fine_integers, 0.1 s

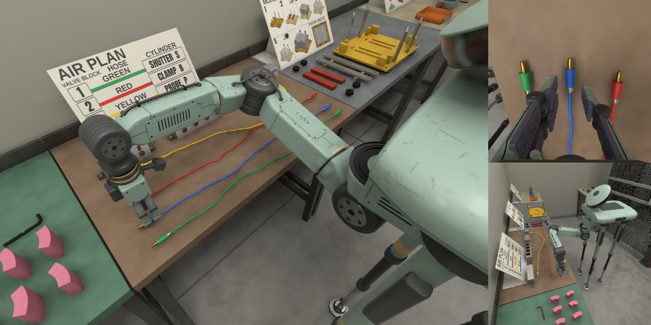R 596 353 52, 0 0 -100, 100 -5 0, 30. Base. Camera 167 397 608, 51 -44 -74, -68 -74 -2
59631,35312,5208,-22740,-21650,-31,3031,0,0,0

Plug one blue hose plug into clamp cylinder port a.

59725,35109,3108,-22699,-21668,-53,3030,-8,3,0
